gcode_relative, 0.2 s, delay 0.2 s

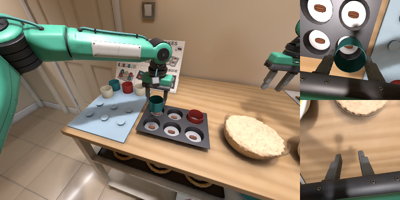R 520 -483 1014, 0 0 -100, 32 95 0, 36. L 548 -39 934, 0 1 -100, 32 95 1, 62. Base. Head -1 38. Camera 141 -4 1255, 79 -2 -62, -2 -100 0

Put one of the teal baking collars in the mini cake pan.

T2 G91 G1 X-31.7 Y-33.5 Z0.0 A0.0 B0.0 C0.0 S60.4
